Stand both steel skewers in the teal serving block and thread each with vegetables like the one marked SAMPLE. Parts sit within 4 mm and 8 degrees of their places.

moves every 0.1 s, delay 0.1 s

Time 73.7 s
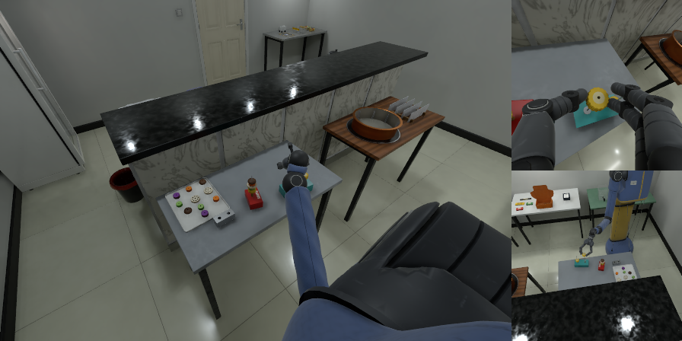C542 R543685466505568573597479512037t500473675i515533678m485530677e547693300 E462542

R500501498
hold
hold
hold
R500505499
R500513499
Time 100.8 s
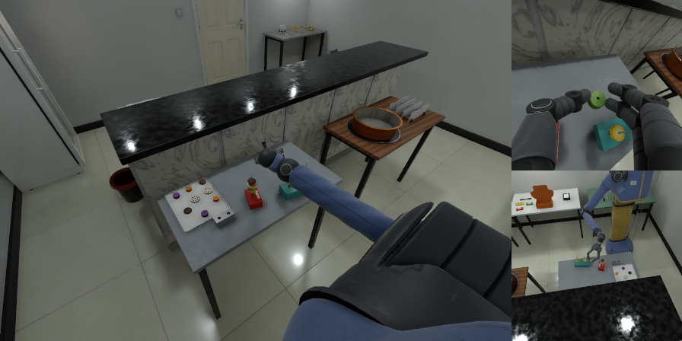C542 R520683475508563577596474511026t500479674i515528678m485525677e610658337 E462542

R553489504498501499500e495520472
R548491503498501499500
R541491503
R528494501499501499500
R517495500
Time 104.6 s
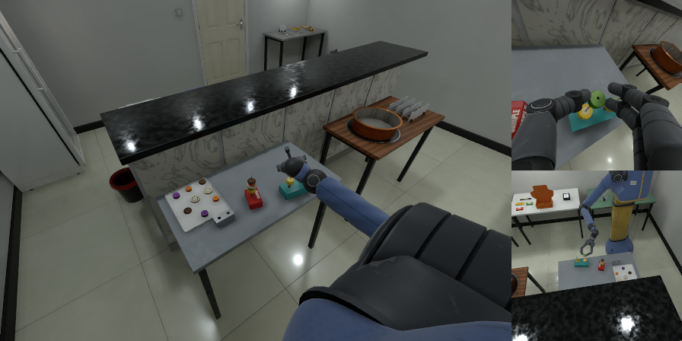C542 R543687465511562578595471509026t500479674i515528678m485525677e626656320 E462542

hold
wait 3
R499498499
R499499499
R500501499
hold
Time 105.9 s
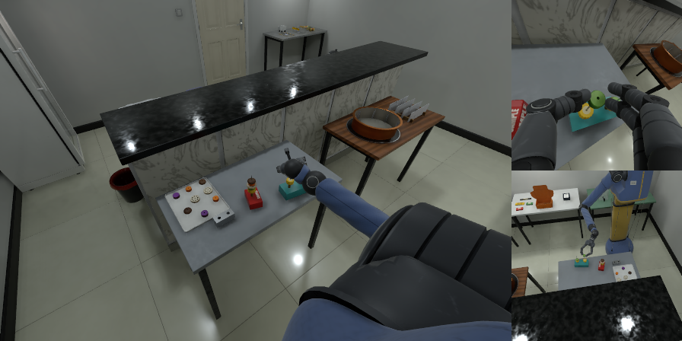C542 R543691465511562578595472509026t500479674i515528678m485525677e627656320 E462542

R500529499e501498501
R500530498e500499501
R499526498e499501501
R499518498500500501500e498502500
R500510498
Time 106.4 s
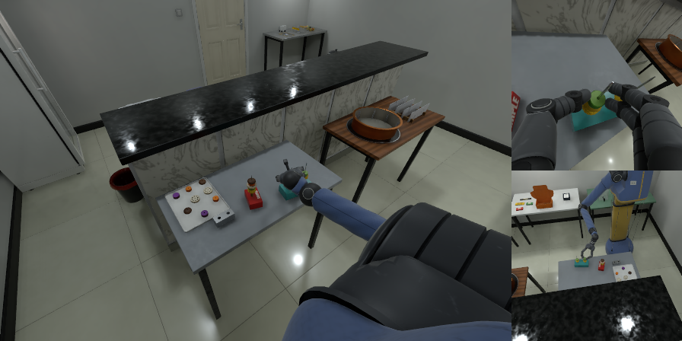C542 R543705465511562578595472509026t500479674i515528678m485525677e628654321 E462542

R500504498
hold
hold
Rt500502499m500496499
R499499499t500501500m500498500
R499498499t500499500i500501500m500501500
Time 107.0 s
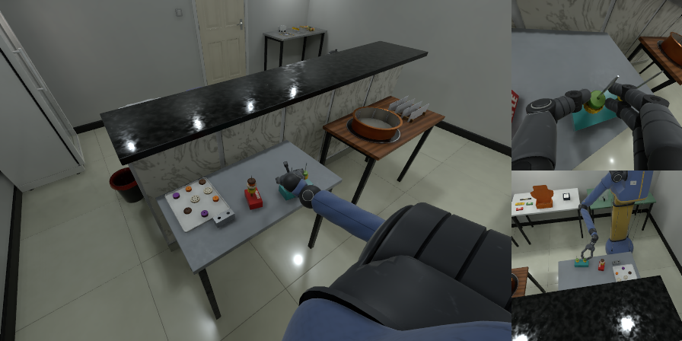C542 R543707465510562578596472509026t500478674i515528678m485525677e628654321 E462542

R500497497t500498500i500503500m500502500
R501494490t500497500i500504500m500503500
R501492481t500496500i500505500m500504500
R496491472t500488501i500508500m500509500e513493492
R489492467t500488502i500505500e514489497
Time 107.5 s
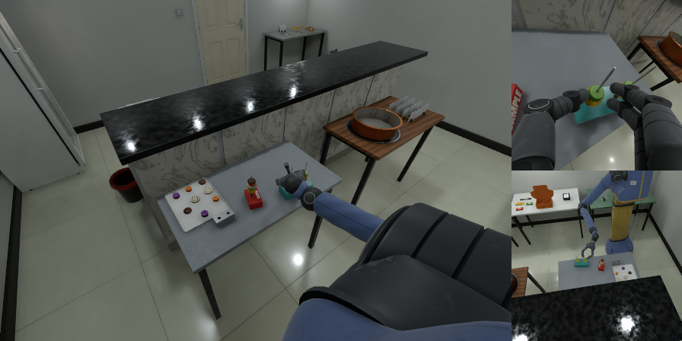C542 R543706459510562578596472509035t500474675i515533678m485530678e630653319 E462542

R475496469501499500500t500490501e505492506
R461501473501498501500t500495501e495496516
R454503475500497501500m500501500e488498523
R451503475500497501500e483500526
R451503473501497501500t500499500e478501528
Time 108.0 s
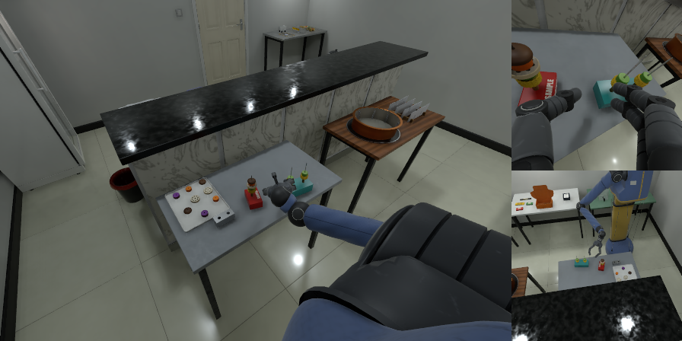C542 R522706443506561579596474513052t500462676i515537678m485537678e629647331 E462542

R451504472501497501500e472507526
R451504473501497501500e464521514
R449504475501497501500
R447506480501498501500
R447507489502498501500e453524508
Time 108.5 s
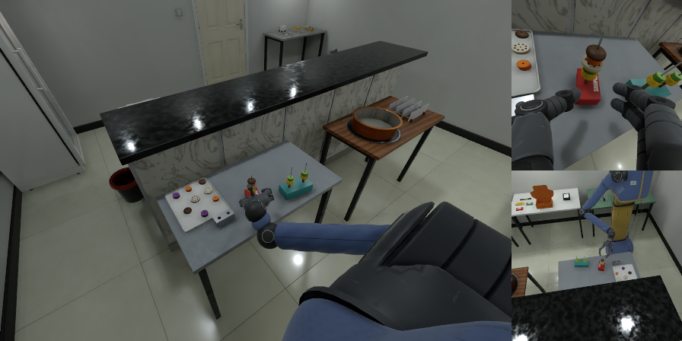C542 R498708431501560580595475518053t500461676i515537678m485537678e614653341 E462542

R447508498502497501500e456522504
R447508505503497502500e459520501
R448508511503497502500e461519499
R450508516503497502500e462517499
R451509517504497502500e463514499
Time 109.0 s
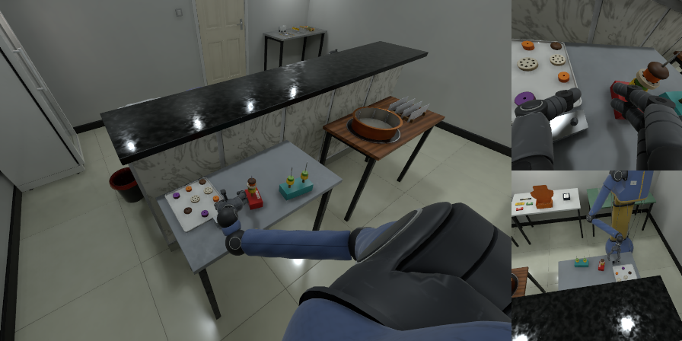C542 R468714434495556583595477521053t500461676i515537678m485537678e588666344 E462542

R451510517504497502500e462512498
R450510517504497503500e462511498
R450509518505496503500e461510499
R451509518505496503500e460508500
R452510517505496503500e459505500
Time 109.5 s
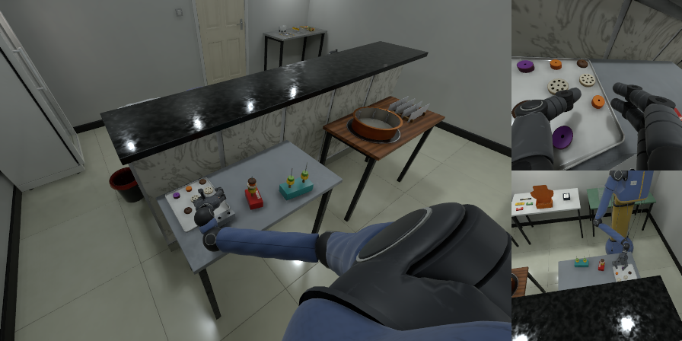C542 R440719445489548587595478524053t500461676i515537678m485537678e564672344 E462542

R456510515504497502500e461503500
R462508513503497502500e465501501
R472505510503497502500e476500501
R484503506
R494501502
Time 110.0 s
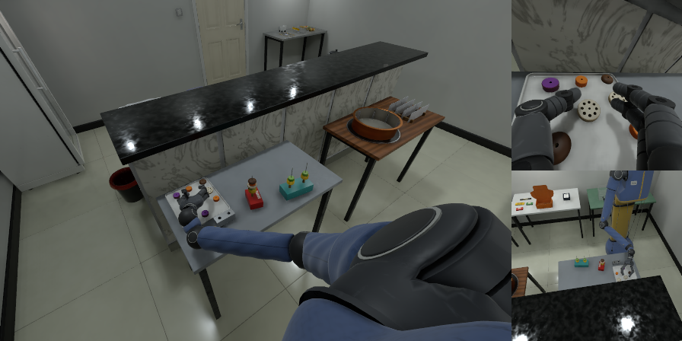C542 R419724452484541589594479527053t500461676i515537678m485537678e543674345 E462542

hold
hold
hold
hold
hold
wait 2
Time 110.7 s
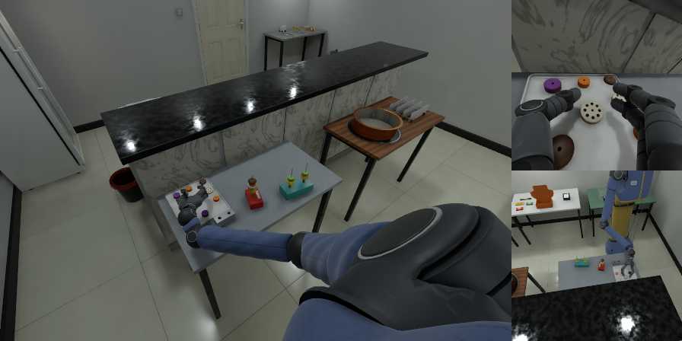C542 R418724453483542589594480528053t500461676i515537678m485537678e542674345 E462542

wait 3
R500508499
R500518499501500500500
R500519498
R499514498e495501498
R500508498
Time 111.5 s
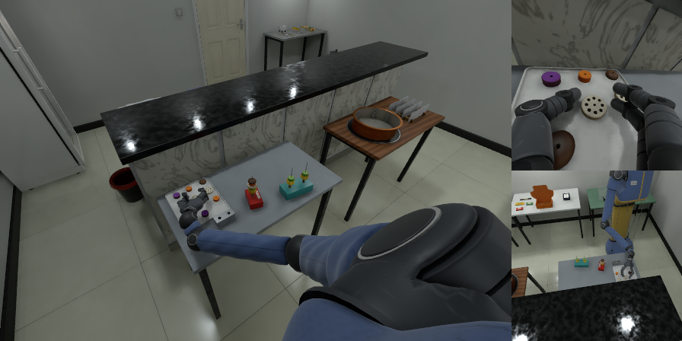C542 R418731453483541590594479527053t500461676i515537678m485537678e539675342 E462542

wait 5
R500499499
hold
hold
hold
hold
Rt500500501
hold
hold
hold
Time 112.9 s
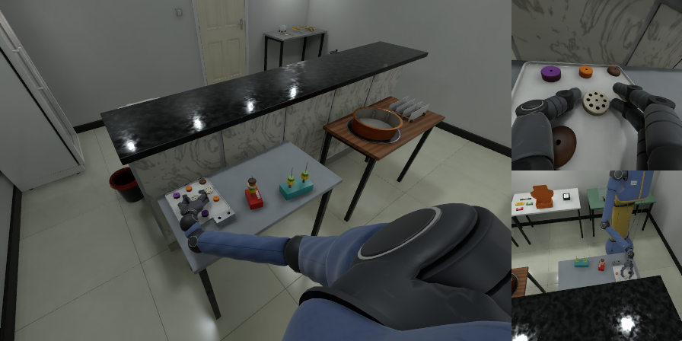C542 R418733453483541590594480528052t500462677i515537678m485537678e539675343 E462542

Rt500505500i500496500m500496500
Rt500506500i500495500
Rm500496500
Rt500504499i500495500m500496500
Rt500502499i500499500m500499500
Rt500505499i500499500m500497500
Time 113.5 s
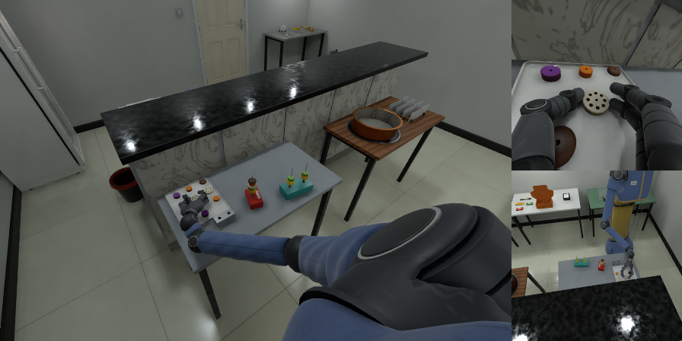C542 R418733453483541590594480527042t500467677i515531678m485533678e539675342 E462542

Rt500506498i500498499m500496499
Rt500506499
Ri500497500m500494499
Ri500498500
Ri500498500m500493498
R500497499i500499500m500493499
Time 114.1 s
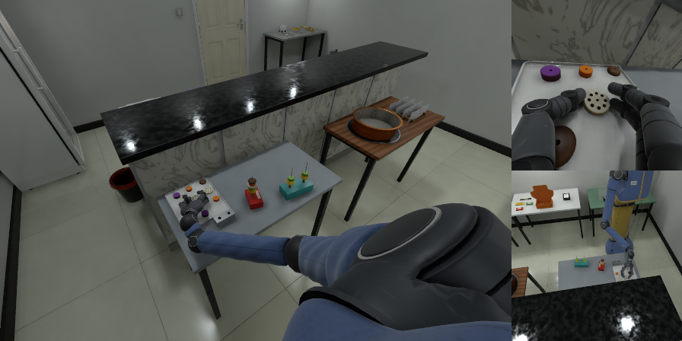C542 R418733453483541590594479527038t500470676i515528677m485534678e539675342 E462542

R500492499t500502500i500501500m500495499
R501484499
R506475502
R513469506499500499500e520493512
R526470512496499498500e532490514
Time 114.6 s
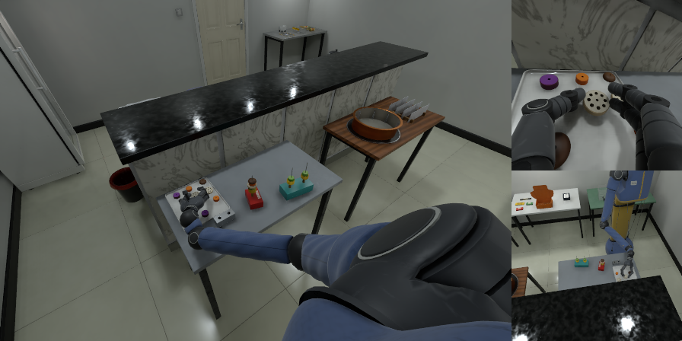C542 R420726454483541589594479528039t500469677i515529677m485533678e542675344 E462542

R537473518495499498500e540490512
R543475521494500498500e543490509
R544475521493500497500e541491506
R545474522493499497500m500495499e538492502
R545475522493499497500e535494497
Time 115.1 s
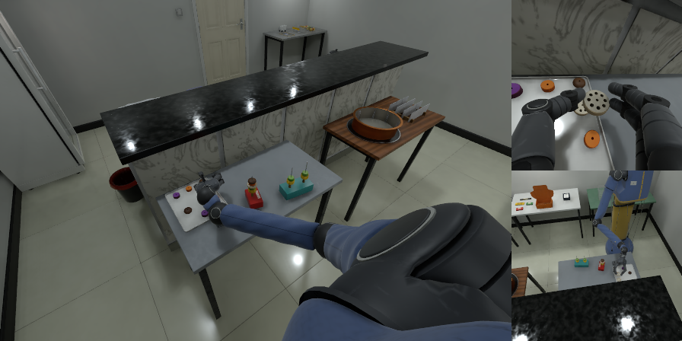C542 R444711466485553583592478531039t500469677i515529677m485533678e567668350 E462542

R545474522494499498500e529497493
R545475521494499498500e522501490
R545476521495500497500e516503489
R545475521496500498500e510504489
R545476521496499498500e507505489
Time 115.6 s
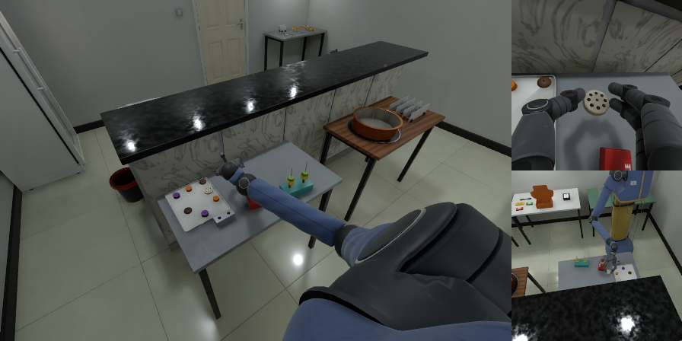C542 R467700477486562577591477534039t500469677i515529677m485533678e578667346 E462542

R546477519497499498500e505505491
R548479516498500499500e506504491
R550482514e508503491
R551484511e512502490
R552487507e517501489
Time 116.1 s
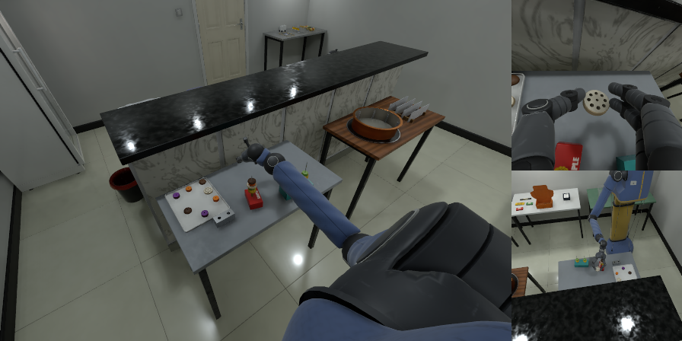C542 R494689487486565574590477536039t500469677i515529677m485533678e583670340 E462542

R553488505501499500500e521499488
R554490503502499500500e525498486
R555491502503500500500e528496485
R554491502504500501500e529495485
R554491503504500501500e529494485
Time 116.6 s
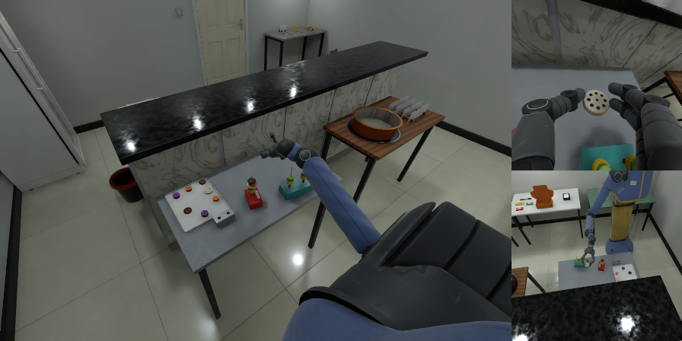C542 R527684490485562577590477536039t500469677i515529677m485533678e599669330 E462542

R554491503505500501500e528493485
R553491503505499502500e528492485
R552492502505499502500e525492486
R547492502504500501500e521492488
R539493501503500500500e516493491
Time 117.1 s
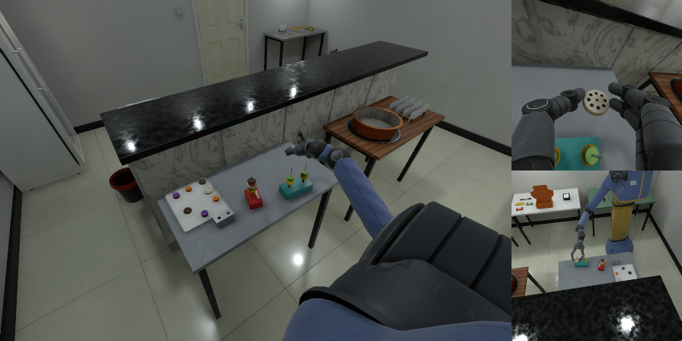C542 R556680493482555582590477536039t500469677i515529677m485533678e613665321 E462542

R527494500502500500500e511495495
R517496500e507497498
R509497500501501500500e503498500
R504497499
R502497498
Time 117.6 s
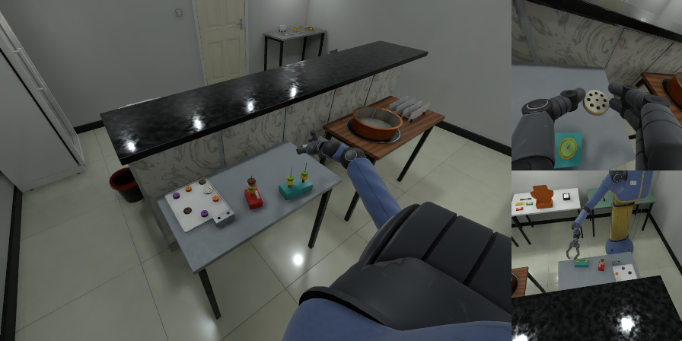C542 R565679494482553583591476535039t500469677i515529677m485533678e617663319 E462542

hold
hold
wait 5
R499498499
hold
R499498498
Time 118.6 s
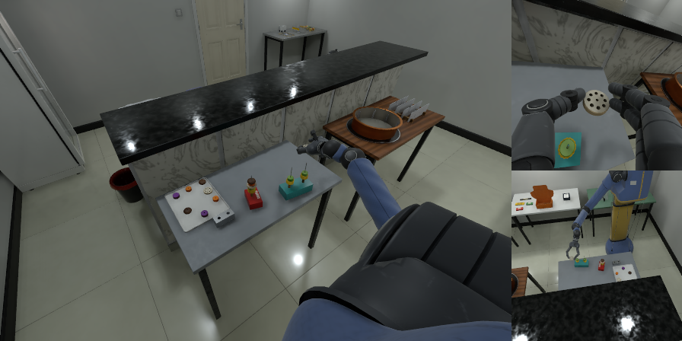C542 R565679494482553583591476535039t500469677i515529677m485533678e617663319 E462542

hold
hold
hold
R499500490502500501500
R498502480503500502500
R497504468505500503500
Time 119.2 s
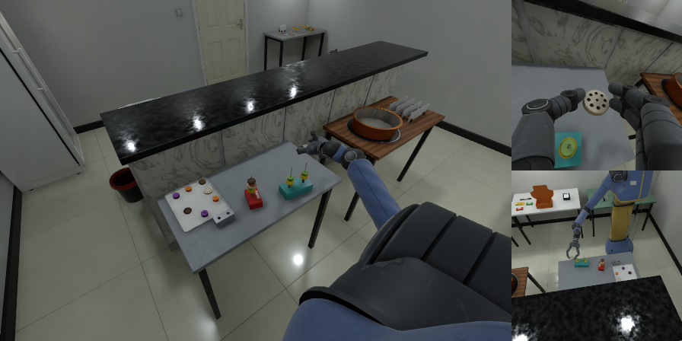C542 R565679492482552583591477535039t500469677i515529677m485533678e617664317 E462542

R497504462508500504500
R498507466507500503500e500513458
R498507475505500502500
R498508486
R499508494
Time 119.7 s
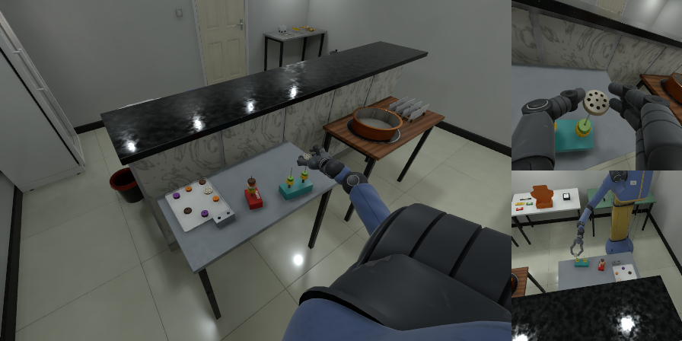C542 R563684476479542588592478532039t500469677i515529677m485533678e617672295 E462542

R499505498501500500500
R499502498
hold
hold
hold
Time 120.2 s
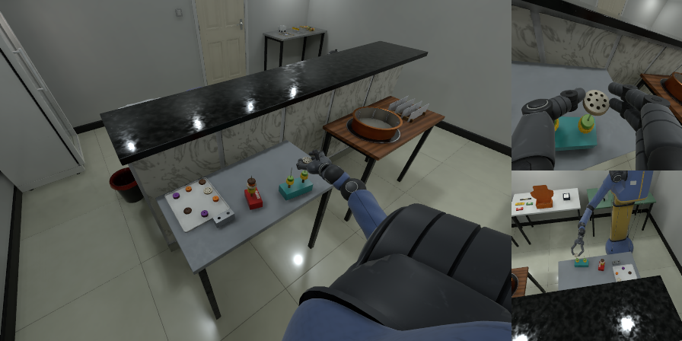C542 R563686475479541589592478532039t500469677i515529677m485533678e616673294 E462542

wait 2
R500499499
R500500499
R500501499
R500501499
R500501498
